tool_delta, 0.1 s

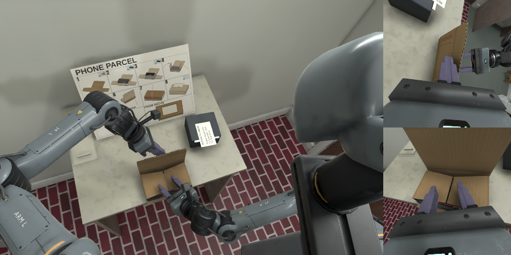R -8 978 260, -55 49 67, 78 0 63, 46. L -37 878 341, 57 81 -14, 31 -37 -88, 0. Base. Camera 1826, 7 89 45, 100 -8 0

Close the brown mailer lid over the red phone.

R495501501500499500501 L484511527504501503500 B500500500
